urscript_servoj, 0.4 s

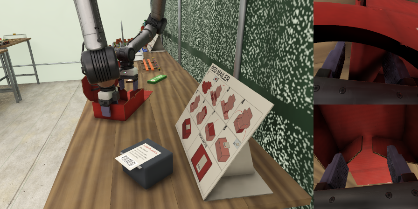R joints 35 31 -108 111 26 -72 -11, 191 -99 886, -1 2 -100, 95 33 -1, 67. L joints -26 13 -38 104 -7 -76 60, 130 94 839, 0 0 -100, 33 -94 0, 64. Torso joints 605. Base. Camera -653 741 1277, 57 -72 -39, -80 -60 -4
servoj([0.6048, 0.5478, -1.8766, 1.9295, 0.4590, -1.2515, -0.1914]) # right
rq_move(73) # right
servoj([-0.4600, 0.2197, -0.6597, 1.8177, -0.1257, -1.3279, 1.0515]) # left
rq_move(80) # left
set_torso([0.605])
set_base([0.000, 0.000, 0.0000])

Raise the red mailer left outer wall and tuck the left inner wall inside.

servoj([0.5963, 0.5473, -1.8815, 1.8994, 0.4451, -1.2305, -0.1946]) # right
rq_move(68) # right
servoj([-0.4443, 0.1949, -0.6679, 1.7921, -0.2146, -1.4704, 1.0649]) # left
rq_move(211) # left
set_torso([0.604])
set_base([0.000, 0.000, -0.0001])
